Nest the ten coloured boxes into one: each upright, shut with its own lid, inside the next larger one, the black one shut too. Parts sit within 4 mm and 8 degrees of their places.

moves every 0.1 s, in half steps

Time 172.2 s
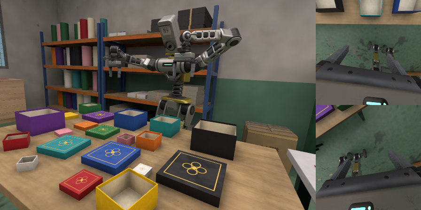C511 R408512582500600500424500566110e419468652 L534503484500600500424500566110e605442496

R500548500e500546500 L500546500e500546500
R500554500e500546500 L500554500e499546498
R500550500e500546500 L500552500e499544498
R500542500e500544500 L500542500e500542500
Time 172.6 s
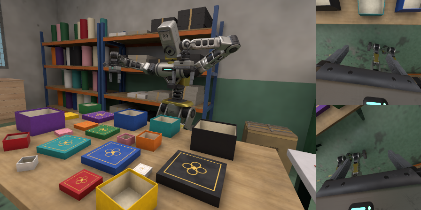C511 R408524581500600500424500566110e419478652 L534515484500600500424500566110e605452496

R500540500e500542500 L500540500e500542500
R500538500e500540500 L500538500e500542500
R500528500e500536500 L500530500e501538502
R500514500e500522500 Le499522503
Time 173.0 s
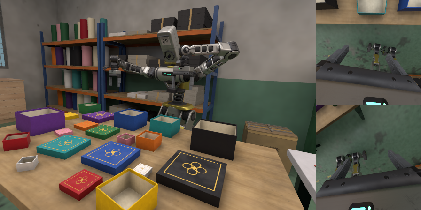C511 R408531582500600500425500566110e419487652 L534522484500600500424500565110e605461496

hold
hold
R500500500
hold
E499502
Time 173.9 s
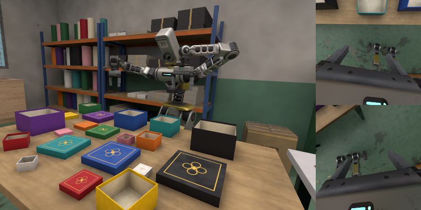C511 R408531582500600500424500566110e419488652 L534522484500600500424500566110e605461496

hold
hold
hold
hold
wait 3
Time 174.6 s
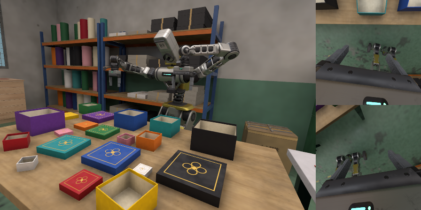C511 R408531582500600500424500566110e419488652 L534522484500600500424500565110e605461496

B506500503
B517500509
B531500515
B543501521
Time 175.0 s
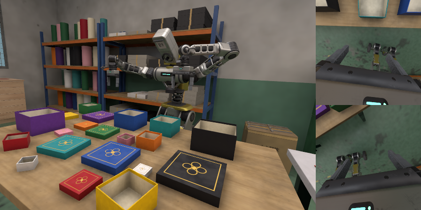C511 R405531576500600500423500564110e413488644 L534522481500600500423500564110e603461493

B552501526
B559502530
B563502532
B563502532
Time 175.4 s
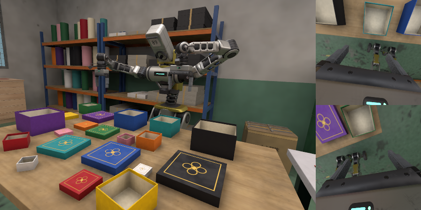C511 R392531548500600500418500558110e394488614 L528522463500600500418500558110e597461480

L502500499 B560502530
B555501528
B547501524
R500500500 B537501519
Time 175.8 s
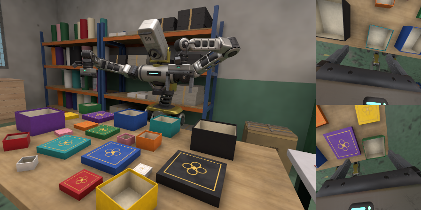C511 R381531515500600500414500550110e378487583 L524522442500600500414500550110e591461467

L499500503 B524501512
R502498504 B511500506
hold
hold
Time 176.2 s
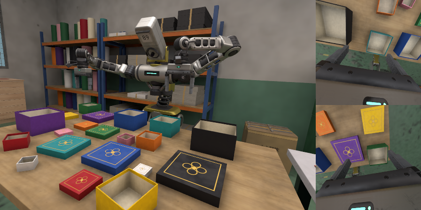C511 R378531503500600500412500548110e374488575 L523522435500600501412500548110e590461463

R500500500
hold
hold
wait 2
L503500496500498500500
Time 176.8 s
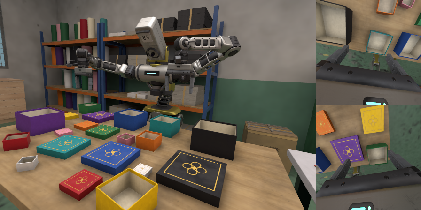C511 R378531504500600500412500548110e374488575 L523522436500600500412500548110e590461463

L507498492499496503500
L511496487497492504500
L518494483497488506500
L524494478498486508500e524516514
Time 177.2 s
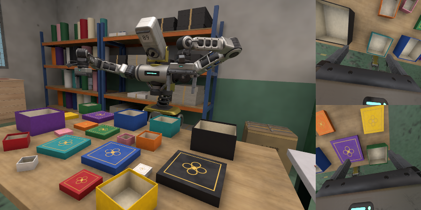C511 R378531504500600500412500548110e374488575 L526521433497600499410498543110e593464464

L529496473499484510500e527520517
L531496470497480511500e529528516
L535498468498478513500e534538516
L538502466499478514500e535544515
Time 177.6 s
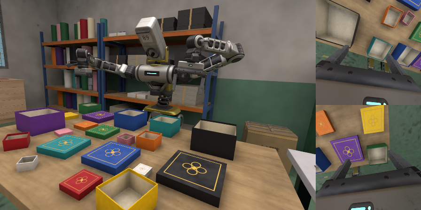C511 R378531504500600500412500548110e374488575 L532520427489599496405490530110e599470467

L538508466500476516500e534552513
L534514466501476518500e530560509
L529520466502478517500e525566505
L523528467505480518500e518568499
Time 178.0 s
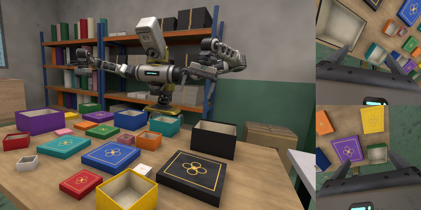C511 R378531504500600500412500548110e374488575 L540523419477597494403478513110e606483469

L512534468505480518500e510572493
L502538470505484518500e504576486
L487540471507488517500e492578477
L470542470509492516500e481574465
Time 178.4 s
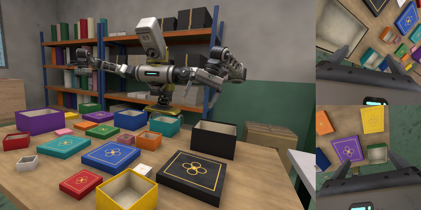C511 R378531504500600500412500548110e374488575 L540531413464593495407464500110e606499467

L455544472509496513500e469570460
L438538474508502511500e459560454
L424532477507506508500e446554447
L414524480505508504500e437540443
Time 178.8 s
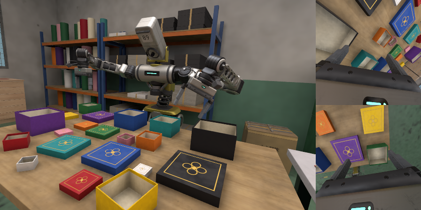C511 R378531504500600500412500548110e374488575 L527539407456590502410456498110e597513457

L407518484503512501500e433526443
L400512488501516497500e426512442
L396508492500520496500e417504443
L395504500501524493500e412492445
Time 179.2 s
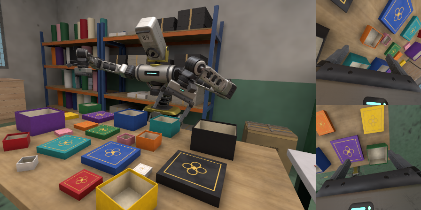C511 R378531504500600500412500548110e374488575 L506542404458591508410458508110e581516444

L399502507501528490500e407480450
L405496508498530488500e407470457
L414492510497530486500e409464465
L425486509493528483500e415452473
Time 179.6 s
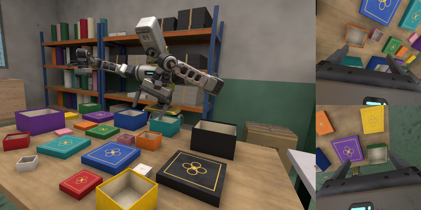C511 R378531504500600500412500548110e374487575 L486542406470594516410467528110e561511434

L435482506491524482500e422446481
L446478504488520482500e428450489
Re500498500 L455476501486518483500e434452495
L463476499486514483500e444452501
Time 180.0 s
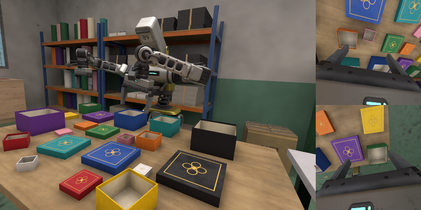C511 R378531504500600500412500548110e374487575 L473537407486598512412482545110e545500432

L471476497487510484500e449454502
L478476496488510486500e457462505
L482478496489508488500e468464508
L487484498491504491500
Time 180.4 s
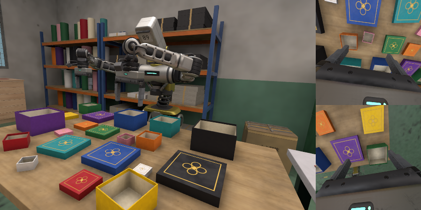C511 R378531504500600500412500548110e374488575 L468533406497600503415496552110e535491433

L492486498493502495500
L496492497496502497500
hold
hold
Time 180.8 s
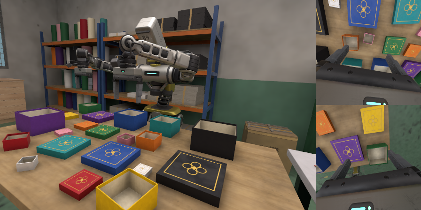C511 R378531504500600500412500548110e374488575 L467531406500600500415500553110e533489433

hold
hold
L500514500500500500460
L500530500500500500460
L500556500500500500460
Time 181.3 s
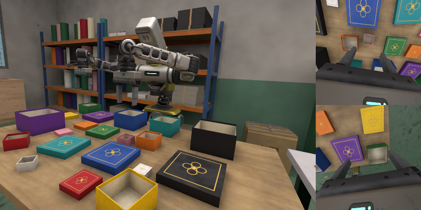C511 R378531504500600500412500548110e374488575 L467535406500600500415500553057e533490433

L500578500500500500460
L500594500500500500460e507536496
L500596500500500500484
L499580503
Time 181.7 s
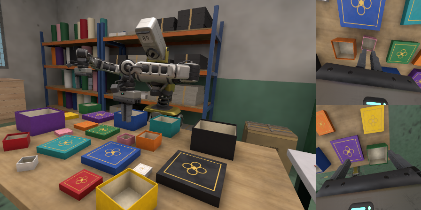C511 R378531504500600500412500548110e374488575 L467555406500600500415500553013e534498432

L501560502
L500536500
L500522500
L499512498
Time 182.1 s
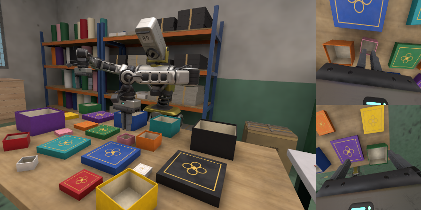C511 R378531504500600500412500548110e374488575 L467561406500600500415500553013e534503432

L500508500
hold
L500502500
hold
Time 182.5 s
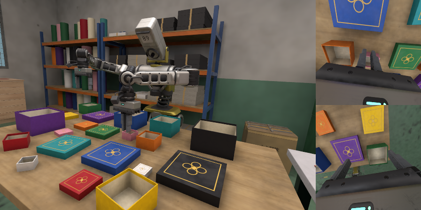C511 R378531504500600500412500548110e374488575 L467563406500600500415500553013e534504432

hold
hold
hold
L501498511500498500500
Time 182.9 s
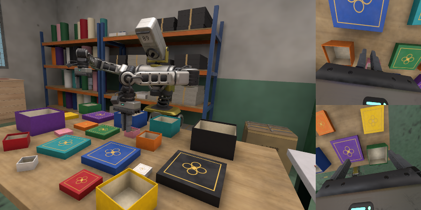C511 R378531504500600500412500548110e374488575 L467563406500600500415500553013e534504432

L503496523500496500500
L505492538499494498500
L506490549499494498500
L505494547500494500500
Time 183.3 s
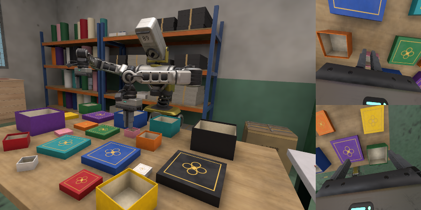C511 R378531504500600500412500548110e374488575 L468561415501600499413501550013e538503432

L504500537
L503506523500498500500
L502506512500498500500
L500506504
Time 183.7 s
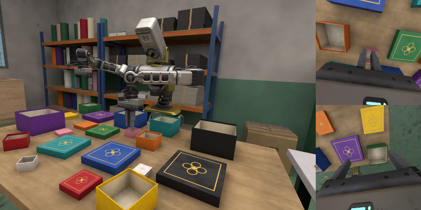C511 R378531504500600500412500548110e374488575 L469562419500600499412501548013e540504432

hold
L500504500
hold
hold
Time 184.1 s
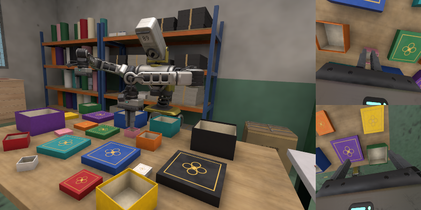C511 R378531504500600500412500548110e374488575 L469563419500600499412501548013e540504432

hold
hold
L507492496500500500527
L517484489500498500500
L538480473500496500500e534486500
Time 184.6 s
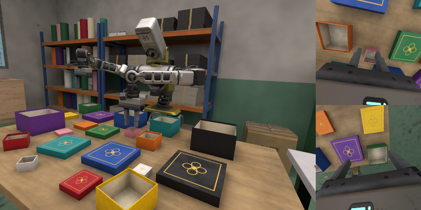C511 R378531504500600500412500548110e374488575 L471561418500600499412501547040e541503432

L560480459500492500500e553484501
L574482449501490502500e563486503
L577488449503492501500
L563492457500494500500
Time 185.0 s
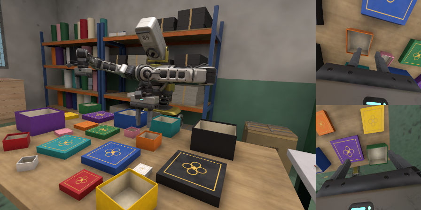C511 R378531504500600500412500548110e374488575 L487557407500600500409500542040e553501432

L545498469500494500500
L526504481
L517508489
hold
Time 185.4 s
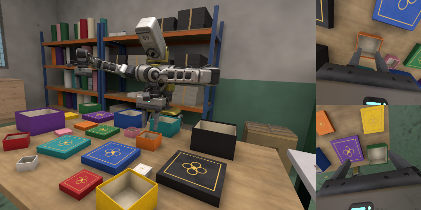C511 R378531504500600500412500548110e374488575 L492558403500600500408500540040e558501433

L502506499
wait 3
L500500500
hold
hold
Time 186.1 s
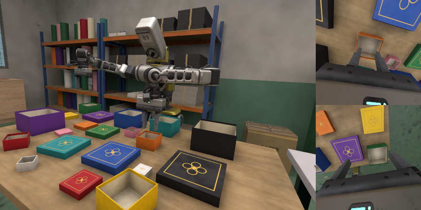C511 R378531504500600500412500548110e374488575 L492559403500600500408500540040e558502433

L500514500499498498500
L500528500
L500538500
L500540500
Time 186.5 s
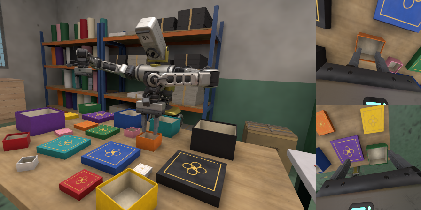C511 R378531504500600500412500548110e374488575 L492564403500600500408501539040e558504433

L499532498
L500522500
L500512500
L500508500500500500520
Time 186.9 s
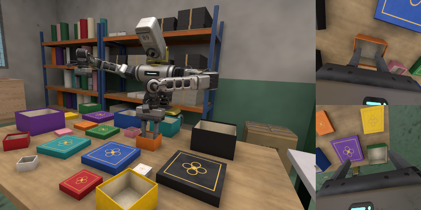C511 R378531504500600500412500548110e374488575 L492569403500600500408501539040e557506433

L500506500
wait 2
L500502500
L500492500
L496480502
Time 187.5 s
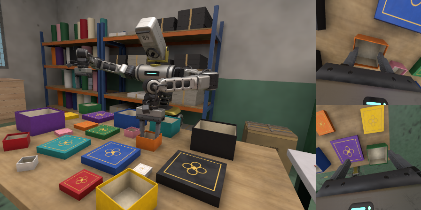C511 R378531504500600500412500548110e374488575 L492569403501600500408501539057e557506433

L481460510
L462448518e474470494
L440450528
L423464535
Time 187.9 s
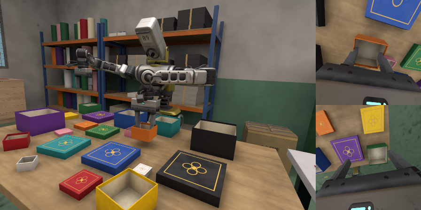C511 R378531504500600500412500548110e374488575 L484559407500600499408501539057e552501432

L413478540
L409488542
L407494543
L406496544
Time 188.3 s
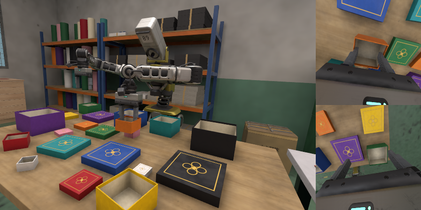C511 R378531504500600500412500548110e374488575 L468556415501600500408501539057e535501432

L406498544e414494517
L407498543
L413498540
L420502536
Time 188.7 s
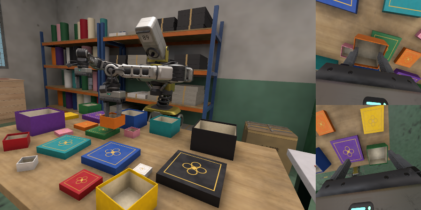C511 R378531504500600500412500548110e374487575 L446556425501600500408501539057e516500437

L437504527
L458506518
L474506512
L486506508
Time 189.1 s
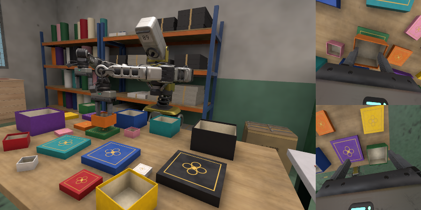C511 R378531504500600500412500548110e374487575 L435557430501600500408501539057e506501442

L495506503
L498504501
L500504500
hold
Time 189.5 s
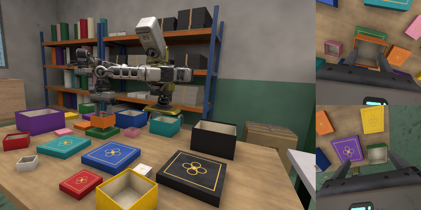C511 R378531504500600500412500548110e374487575 L434558430500600499408501539057e506502442

hold
hold
hold
L498508501
L498516501
